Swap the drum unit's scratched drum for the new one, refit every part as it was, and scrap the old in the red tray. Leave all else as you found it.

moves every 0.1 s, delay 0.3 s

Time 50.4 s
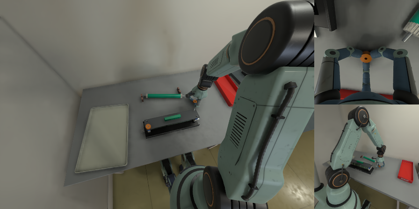C556 R567644353500600500510500600021t500481632i515509631m484508631e555518295 E486556

Rt500496500i503502500m496502500
Ri503502500
Rm498502500
Rt500499500i502501500m498502500
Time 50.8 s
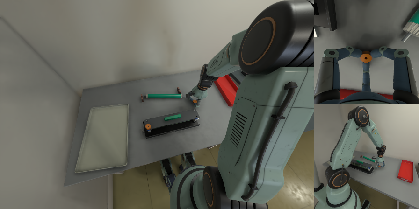C556 R567644353500600500510500600024t500479632i517510632m483509632e555518294 E486556

Rm499502501
R500498500t500499501i502501501
R500489500500501500500
R498478498500503500500
R490470492500508500500
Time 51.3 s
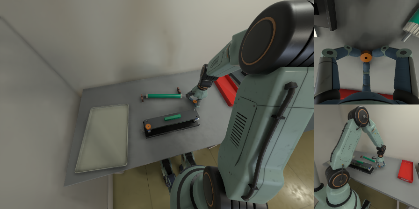C556 R567644353500600500510500600032t500476632i520512632m479512632e555518294 E486556

R480467485500513500500
R470470478500517500500
R463476474500518500500
R459480471499519500500
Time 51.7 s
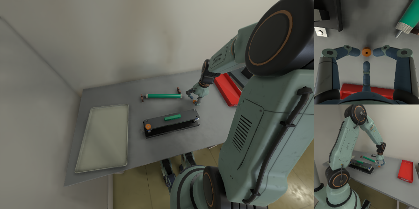C556 R565636352500600500516500599034t500475633i522512633m479512633e554514288 E486556

R458483470499519501500
R458486470500518501500
R457488469500519501500
R456490468499519501500
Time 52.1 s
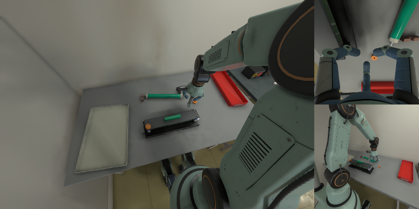C556 R550624341501600500542499591034t500475633i522512633m479512633e549507273 E486556

R457492469499518501500
R456493469499519501500
R456494469499519501500
R457496469499518501500
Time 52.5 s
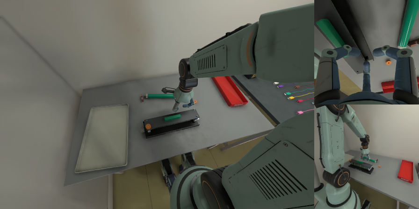C556 R531619328501600501565499576034t500475633i522512633m479512633e549503260 E486556

R456497469499518501500
R457500470499518501500
R459502471499518501500
R467506477499515501500
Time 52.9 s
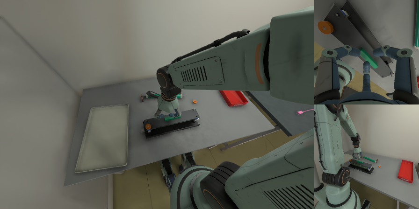C556 R512616314501600501584499554034t500475633i522512633m479512633e551502255 E486556

R477509485499510501500
R487507492
hold
hold
